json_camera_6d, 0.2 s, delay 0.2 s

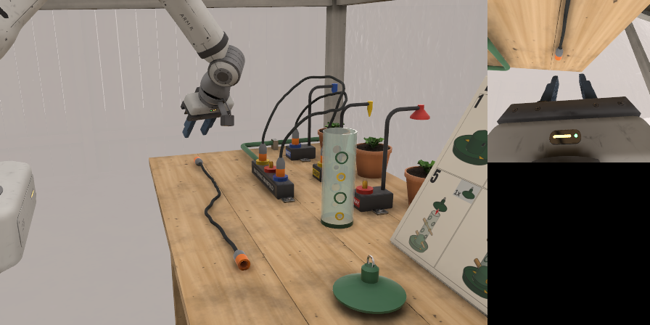R -120 -79 1165, -37 57 73, -82 17 -55, 40. Camera 344, -2 -96 -28
{"arm": {"position": [-0.120, -0.079, 1.165], "rotation": [0.432, 0.804, -0.407, -0.821, 0.165, -0.546], "gripper": 0.040}}

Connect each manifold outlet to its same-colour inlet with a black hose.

{"arm": {"position": [-0.114, -0.042, 1.202], "rotation": [0.264, 0.917, -0.298, -0.911, 0.135, -0.390], "gripper": 0.040}}
